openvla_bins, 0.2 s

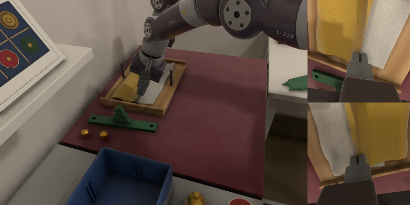R 22 -163 931, -4 74 67, -95 -24 22, 2. L -39 -40 793, -23 68 70, 92 39 -7, 2. Base. Camera 533, -6 -76 -64

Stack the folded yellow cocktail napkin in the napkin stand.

144 138 129 124 136 119 0 144 138 130 122 137 117 0 128 128 128
